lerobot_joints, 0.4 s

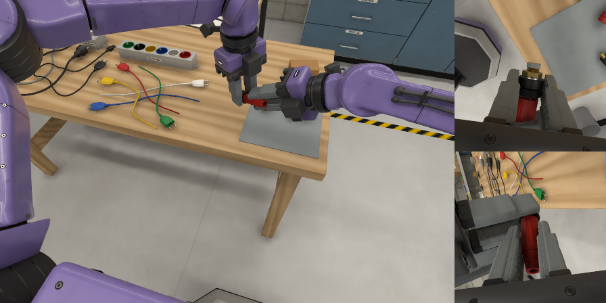R joints 112 34 68 103 -42 -24 -122, 531 69 203, 23 83 -51, 0 -52 -85, 21. L joints 125 26 58 83 101 91 70, 552 106 186, 0 -11 -99, 79 -61 7, 27. Torso joints 674. Camera 120 20 577, 56 16 -81, 28 -96 0
{"right_j1.pos": 112.0, "right_j2.pos": 34.0, "right_j3.pos": 68.5, "right_j4.pos": 102.8, "right_j5.pos": -41.6, "right_j6.pos": -24.1, "right_j7.pos": -122.1, "right_grip.pos": 22, "left_j1.pos": 125.2, "left_j2.pos": 25.9, "left_j3.pos": 58.0, "left_j4.pos": 83.3, "left_j5.pos": 100.9, "left_j6.pos": 90.9, "left_j7.pos": 69.7, "left_grip.pos": 29, "t1.pos": 673.9}

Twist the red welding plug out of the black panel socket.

{"right_j1.pos": 112.7, "right_j2.pos": 34.4, "right_j3.pos": 68.1, "right_j4.pos": 103.5, "right_j5.pos": -41.8, "right_j6.pos": -23.7, "right_j7.pos": -121.6, "right_grip.pos": 0, "left_j1.pos": 125.2, "left_j2.pos": 25.9, "left_j3.pos": 58.2, "left_j4.pos": 83.5, "left_j5.pos": 101.0, "left_j6.pos": 91.0, "left_j7.pos": 69.6, "left_grip.pos": 0, "t1.pos": 673.9}
